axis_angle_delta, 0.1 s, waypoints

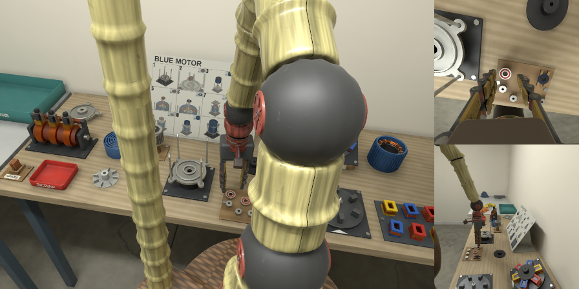R 383 252 868, 0 0 -100, 56 -83 0, 43. Base. Camera -227 -27 1614, 65 37 -66, 52 -85 4

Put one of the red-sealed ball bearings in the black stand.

position: -0.1 0.2 -2.9
base: 0.0 -0.1 0.0
